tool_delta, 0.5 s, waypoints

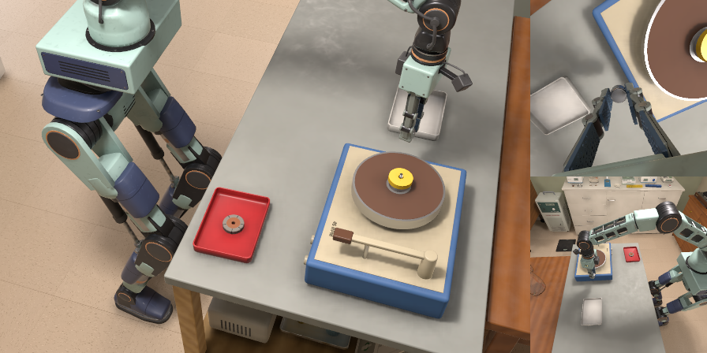R 309 907 944, 0 100 -1, -52 0 -85, 25. Base. Camera 1822, 1 75 66, 100 -1 0

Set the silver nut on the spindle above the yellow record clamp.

R526598443500500500494 B500500500
